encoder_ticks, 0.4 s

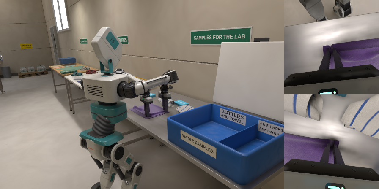R joints 104 38 -119 90 -78 70 68, 506 -221 20, 0 0 -100, -35 -94 0, 16. L joints 97 -15 -105 83 -81 74 -105, 335 -147 19, 1 0 -100, 35 94 0, 16. Torso joints 300. Base. Camera -962 -1156 687, 75 60 -28, 61 -79 -7
3231,2477,692,3073,1157,2842,2819,16,3157,1879,848,2993,1131,2886,857,16,300,0,0,2048

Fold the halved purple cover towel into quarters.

3228,2479,690,3075,1154,2837,2821,10,3151,1878,845,2989,1132,2884,853,9,300,0,0,2048
